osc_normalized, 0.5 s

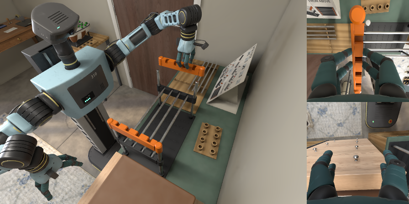R 302 -340 255, 0 0 -100, 0 100 0, 112, tips 19 -66 131, 19 66 131, -19 66 131, -19 -66 131. L 456 328 374, 0 0 -100, 5 -100 0, 17, tips 19 15 130, 19 -18 130, -19 -17 131, -19 16 130. Base. Camera 707 -274 835, -41 52 -75, 83 55 -7

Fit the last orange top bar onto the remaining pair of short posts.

[0.001, -0.002, -0.001, 0.000, 0.000, 0.000, -1.00, 0.000, 0.000, 0.000, 0.000, 0.000, 0.000, 0.000, 0.000, 0.000, 0.000, 0.000, 0.000, -0.016, -0.113, -0.192, 0.001, 0.011, 0.013, 0.97, 0.000, 0.000, 0.000, 0.000, 0.000, 0.000, 0.000, 0.000, 0.000, 0.000, 0.000, 0.000, 0.000, 0.000, 0.000]
